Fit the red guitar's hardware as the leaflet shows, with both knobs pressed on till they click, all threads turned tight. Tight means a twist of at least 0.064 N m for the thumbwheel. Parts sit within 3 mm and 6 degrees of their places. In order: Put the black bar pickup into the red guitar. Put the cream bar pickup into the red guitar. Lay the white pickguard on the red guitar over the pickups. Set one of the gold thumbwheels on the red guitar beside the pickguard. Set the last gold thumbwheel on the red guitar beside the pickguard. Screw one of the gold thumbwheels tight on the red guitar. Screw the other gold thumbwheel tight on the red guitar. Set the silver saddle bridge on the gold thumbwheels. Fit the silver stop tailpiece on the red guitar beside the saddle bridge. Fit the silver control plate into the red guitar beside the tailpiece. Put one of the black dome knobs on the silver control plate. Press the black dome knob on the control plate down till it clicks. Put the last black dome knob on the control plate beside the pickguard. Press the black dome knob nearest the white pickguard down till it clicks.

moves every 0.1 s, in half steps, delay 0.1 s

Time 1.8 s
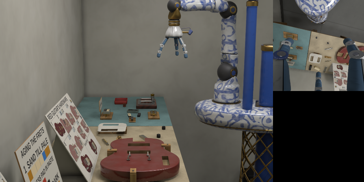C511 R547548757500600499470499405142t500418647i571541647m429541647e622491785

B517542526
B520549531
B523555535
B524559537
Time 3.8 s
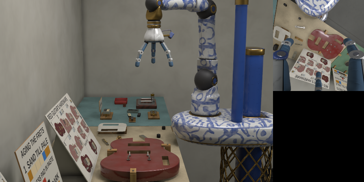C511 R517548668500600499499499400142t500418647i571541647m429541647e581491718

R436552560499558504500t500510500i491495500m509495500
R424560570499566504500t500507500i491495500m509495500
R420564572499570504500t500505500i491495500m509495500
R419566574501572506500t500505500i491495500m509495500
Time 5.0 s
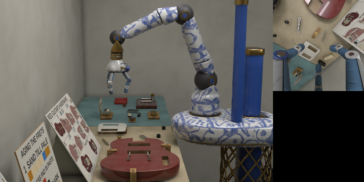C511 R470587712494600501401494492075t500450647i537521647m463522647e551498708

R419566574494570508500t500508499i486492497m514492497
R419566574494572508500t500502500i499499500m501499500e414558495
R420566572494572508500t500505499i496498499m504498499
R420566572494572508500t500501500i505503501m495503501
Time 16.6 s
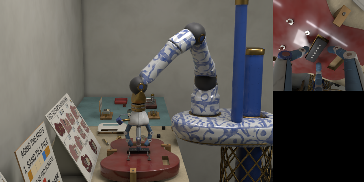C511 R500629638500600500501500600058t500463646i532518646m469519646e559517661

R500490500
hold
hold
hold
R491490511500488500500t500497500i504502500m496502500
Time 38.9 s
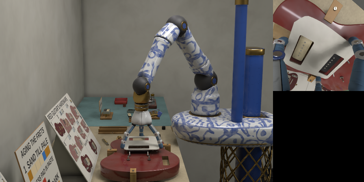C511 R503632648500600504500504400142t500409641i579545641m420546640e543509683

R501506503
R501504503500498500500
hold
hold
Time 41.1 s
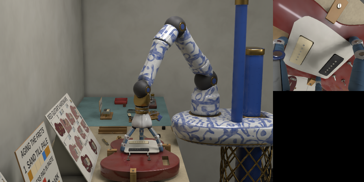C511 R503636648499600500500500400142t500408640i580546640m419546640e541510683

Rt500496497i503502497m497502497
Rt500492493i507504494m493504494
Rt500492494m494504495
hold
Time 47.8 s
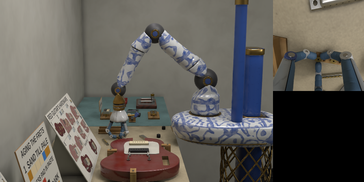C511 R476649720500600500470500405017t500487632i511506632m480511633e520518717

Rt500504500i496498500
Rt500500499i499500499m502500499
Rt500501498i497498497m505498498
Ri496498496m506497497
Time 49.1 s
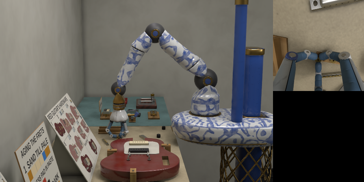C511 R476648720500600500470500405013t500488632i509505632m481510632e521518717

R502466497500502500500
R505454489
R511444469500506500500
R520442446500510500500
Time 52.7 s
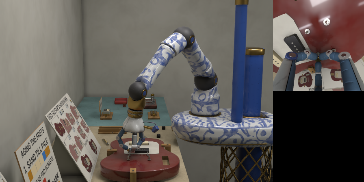C511 R492632624488599506423494436013t500488632i509505632m481510632e549521662

hold
R500500500
R500504500
R500506500
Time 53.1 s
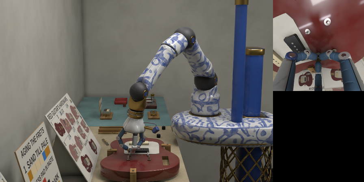C511 R492632624487599507423494436013t500488632i509505632m481510632e549522662

R500510500
R500512500
R500512500m502498498
R500508500
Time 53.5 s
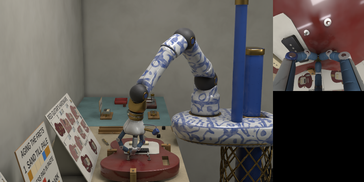C511 R492634624487599507423494436013t500488632i509505632m481510632e549523661

R500506500
hold
hold
hold
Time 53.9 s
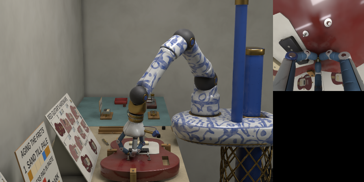C511 R492636624487599507423494436013t500488632i509505632m481510632e548523661

R500496500
R500494500
R499488502
R501484503
R502486501
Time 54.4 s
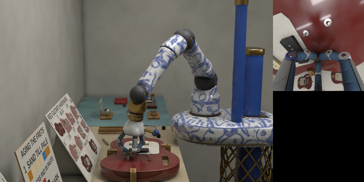C511 R492635624487599507423494436013t500488632i509505632m481510632e549523661

R500488500
R500490500
R500494500
R500498500
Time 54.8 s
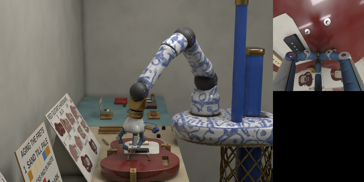C511 R492632624487599507423494436013t500488632i509505632m481510632e549521662

hold
hold
R497502501
R494506501
R494506501
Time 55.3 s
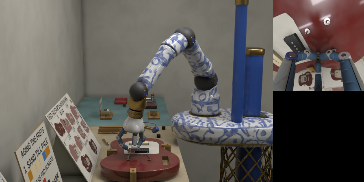C511 R491632624487599507423494436013t500488632i509505632m481510632e549522662

R496504502
R499502502t500502499i498499499
hold
hold
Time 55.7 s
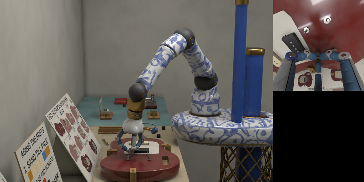C511 R491633624487599507423494436013t500488632i509505632m481510632e548522662

Ri498498499m503498499
R502502501t500503499
Ri497498498m504497498
hold
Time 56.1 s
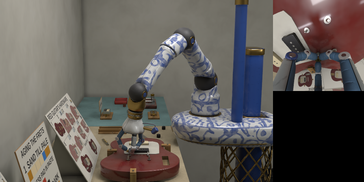C511 R491633624487599507423494436013t500489632i509505632m481510632e548522662

Rt500501499i498500499m503498498
hold
hold
R500500500503500502500i499500500
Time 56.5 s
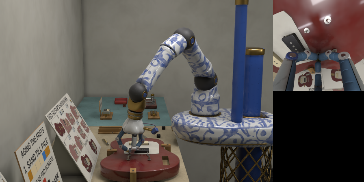C511 R491633624487599507423494436012t500489632i508504631m481510632e548522662

R500500500507500504500
R501500498512500508500
R503500499516500508500
R503500499519500511500
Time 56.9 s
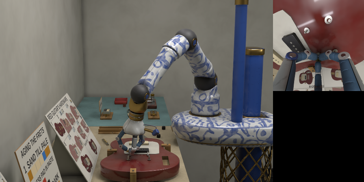C511 R491633624483598513424495436012t500489632i508504631m481510632e550523660

R501500498519500511500
R500500500516500508500
R500500500513500506500
R502500501508500506500
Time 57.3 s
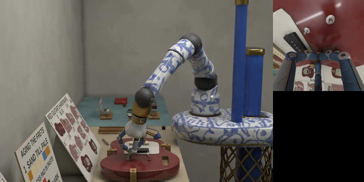C511 R491633624477594525424499435012t500489632i508504631m481510632e555528654

R502500501507500504500m504499498
hold
hold
Ri499500500
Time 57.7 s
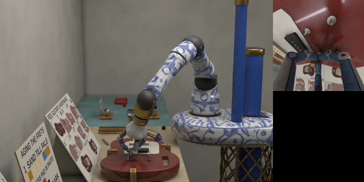C511 R491633624475592529424499435012t500489632i508504632m481510632e556530652

Rt500501500
hold
hold
R501500498i499500500
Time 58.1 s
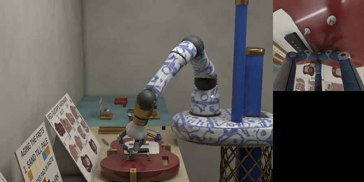C511 R491633625475592529424499435012t500489632i508504632m481510632e556530652

R504504498
R504508498t500501499m504498498
R504512498i499499499
R501512498
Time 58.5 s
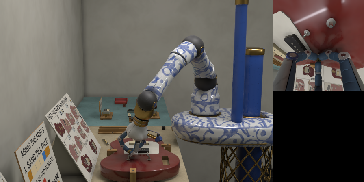C511 R492635624475592529424499435012t500489632i509504632m481510632e557530651

R500508500
R500506500i499500500
hold
hold
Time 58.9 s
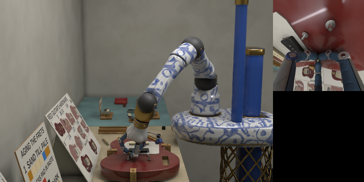C511 R492636624475592529424499435012t500489632i508503631m481510632e556531651

Rm503498498
Rt500501500m501499499
Rt500499500i501500500m499500500
Rt500498500i502501500m499501500
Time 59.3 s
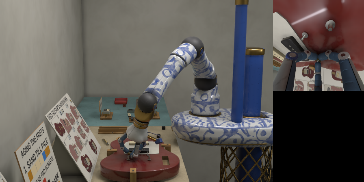C511 R492636624475592529424499435012t500489632i508503631m481509633e556531651

Rt500497500i503501500m498502500
Rt500497500i504502501m498502500
Rt500493500i509505501m495503500
Rt500491500i513508502m496503500
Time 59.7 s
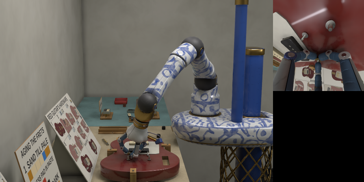C511 R492636624475592529424499435016t500486632i509504630m479511633e556531651

Ri514509502m498502500
Ri513509503m501500500
R500502500i512507503m503499500
R500498500i510506504m504498500
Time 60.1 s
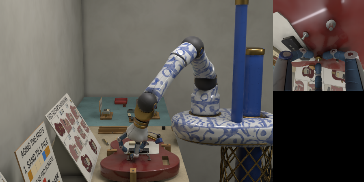C511 R492636624475593528424499435032t500477632i518511630m476513633e556531651

R500492500i509504504
R498482499
R498470499i503500502
R500470500i495497500e509488504
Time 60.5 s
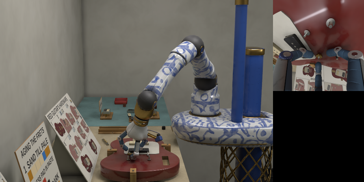C511 R492633624475592529424499435036t500477632i527516634m480511633e557530652

R502478501i493496498e511492502
Ri493496498
R500496500i496498499
hold
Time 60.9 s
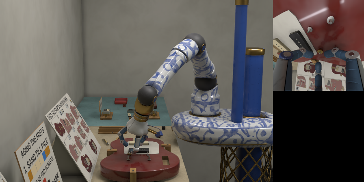C511 R492629624475592529424499435031t500477632i521512633m480511633e558528653

hold
R502492516497504501500
R504486537496508499500
R510488572489514498500
R513494600485520497500
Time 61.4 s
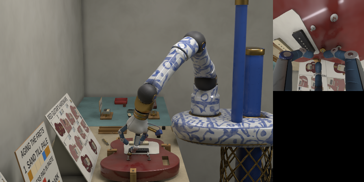C511 R493628628476593528422498437030t500477632i520512633m480511633e559525655

R503496618483524496500
R490498626484528494500
R476498626483528493500
R469498626483528493500
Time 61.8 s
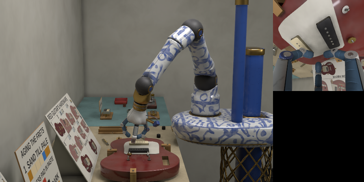C511 R493627651482596520413493452030t500477632i520512633m480511633e557512668

R465498624486530493500
R460500620487530491500
R458502621487528491500
R459506622486528493500e449502562
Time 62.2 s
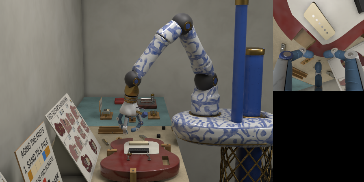C511 R486627677490599511404494473030t500477632i520511633m480511633e547507684

R463518617487528491500
R463530605488526492500
R470544581492520494500
R483552554493512496500
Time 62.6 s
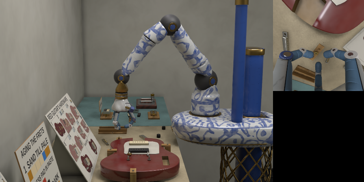C511 R478631702498600502400498493030t500477632i520511633m480511633e535509697

R492544526497506498500
R497530508
R500514500
hold
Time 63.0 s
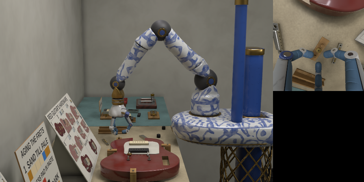C511 R476640709500600499400500499030t500477632i520512633m480511633e526515701

hold
hold
R500506500
R500514500
R500522500
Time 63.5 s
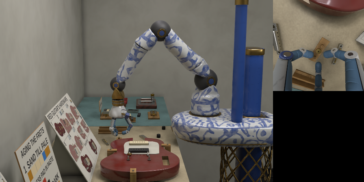C511 R476641709500600500400500499030t500477632i520512633m480511633e526515701

R501526498503500499500
R501526498
R498522499500500500500
R500514500
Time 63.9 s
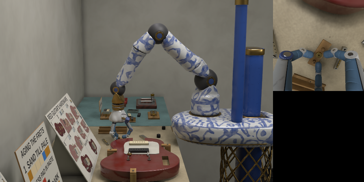C511 R476647709500600501400500499030t500477632i520512633m480511633e523519700

R502510501
hold
hold
Rt500502500i498498500m502499500
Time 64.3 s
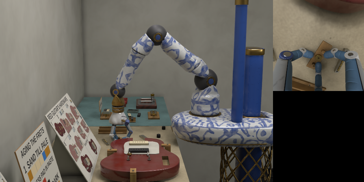C511 R476649709500600500400500499030t500477632i519512632m480511632e522520700

Rt500504500i496497500m504498500
Rm504498500
Rt500504500i496497500m504498500
Rt500503500i497497500m504498500
Rt500503500i497497500m504498500
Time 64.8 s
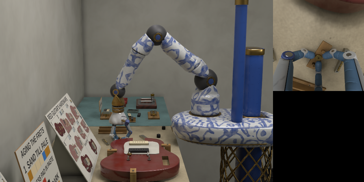C511 R476649709500600500400500499023t500481632i516511632m483510632e522520700

R500500500t500503500i497496500m504498500
Rt500504500i497496500m504498500
Rt500499500i500499500m500499500
Rt500501499i498498498m502498498
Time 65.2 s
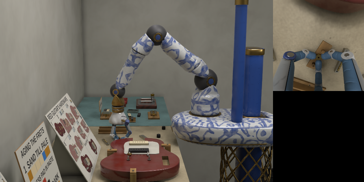C511 R476649709500600500400500499015t500485633i513509633m487508633e522520700

Rt500502498i496497497m504497497
Rm504498497
Rt500503499i496496498m504498498
Rt500503499
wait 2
R500498500
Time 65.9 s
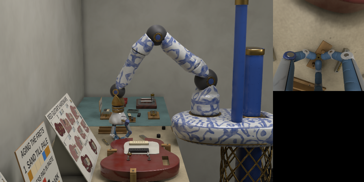C511 R476649709500600500400500499014t500485632i513509632m488507632e522520700

R500492500
R500486500t500502499i497497498
R502478501t500501499i498498498m502499499
R501464498500496500500
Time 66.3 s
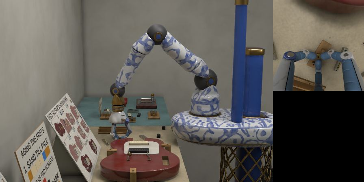C511 R476647709500600500400500499013t500485632i513508632m488507632e522519700

R504446491500490500500
R512432472500470500500
R520430453500448500500
R526446433500426500500t500502498i497499498m503498498
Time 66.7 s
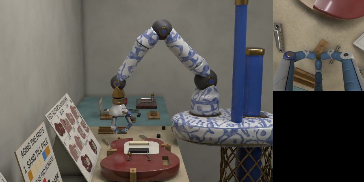C511 R477636706500600500401500489013t500485632i512507632m488507632e530512700

R529464421501412498500t500503498
R534482414501406498500i497498498e527486485
R534494414498406499500e518492483
R534498414498406499500
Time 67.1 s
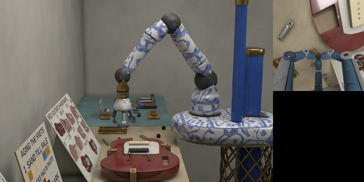C511 R483628690500600501426500433013t500485632i512508632m488507632e538506698

R534498414500404500500
R535500415500406500500
R536500414498406499500
R535500412498406499500
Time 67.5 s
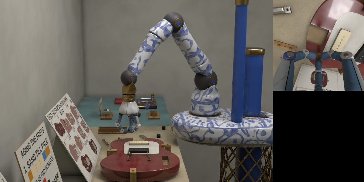C511 R490628671499600501488501401013t500485632i512508632m488507632e540506695

R532500416498406499500
R535500415498406499500
R534498417500406500500
R533498414500406500500
